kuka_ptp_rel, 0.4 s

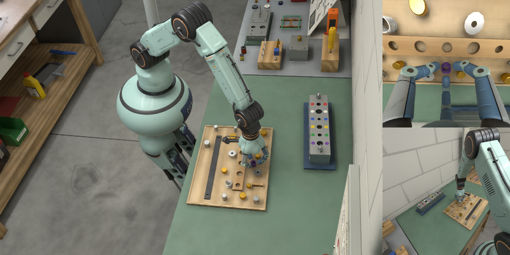R joints 34 42 101 4 35 -101, 421 -289 36, -1 1 -100, 44 90 0, 30, tips 0 -23 146, 20 12 146, -20 11 146. Torso joints 318. Base. Camera 614 -1221 1270, -27 63 -72, 96 23 -16

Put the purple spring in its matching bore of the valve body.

PTP_REL {A1 0.00, A2 0.57, A3 -0.15, A4 0.06, A5 -0.41, A6 -0.07}
GRIP(27.8)
SET_thumb({thumb_x 0.0, thumb_y 2.0, thumb_z 0.0})
SET_index({index_x -2.2, index_y -0.7, index_z 0.0})
SET_middle({middle_x 2.6, middle_y -1.7, middle_z 0.0})
